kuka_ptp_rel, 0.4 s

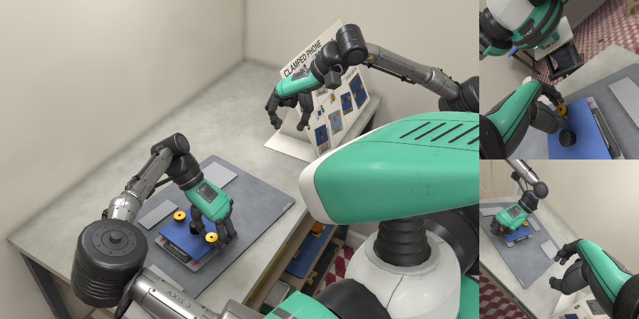R joints 123 64 -72 117 -81 83 -154, 468 -160 251, 1 0 -100, 84 54 1, 34, tips 15 22 124, 24 71 125, 6 72 125, -10 41 66, -21 39 60. L joints 123 28 -112 85 142 -93 -112, 457 79 59, 0 1 -100, 95 30 0, 29, tips 16 -25 124, 23 -68 125, 6 -69 125, -10 -42 57, -22 -41 51. Torso joints 153. Base. Camera -58 425 795, 59 -49 -64, -65 -76 -1

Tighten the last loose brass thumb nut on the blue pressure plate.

R: GRIP(33.9)
L: PTP_REL {A1 4.94, A2 16.58, A3 -3.09, A4 17.91, A5 -4.07, A6 29.27, A7 41.10}
L: GRIP(31.2)
L: SET_thumb({thumb_x -1.1, thumb_y 0.3, thumb_z 0.0})
L: SET_index({index_x 1.3, index_y -2.3, index_z 1.0})
L: SET_middle({middle_x 0.0, middle_y -1.1, middle_z 0.0})
L: SET_ring({ring_x 0.1, ring_y 1.4, ring_z 5.4})
L: SET_little({little_x 1.5, little_y 2.0, little_z 5.9})
